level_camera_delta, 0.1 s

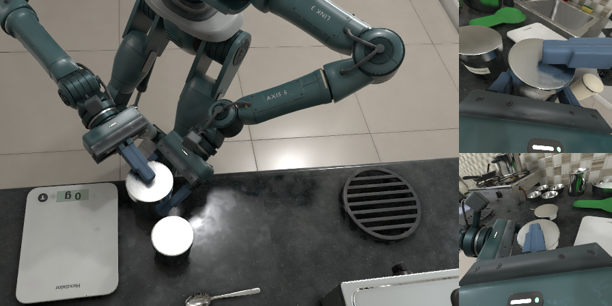R -74 685 370, 67 24 -71, -73 0 -68, 0. L -72 750 362, -66 43 -61, -67 1 74, 78. Camera 787, 9 84 53, 99 -11 0

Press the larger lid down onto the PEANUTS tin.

R499516500501500501500 L500500501499500500486
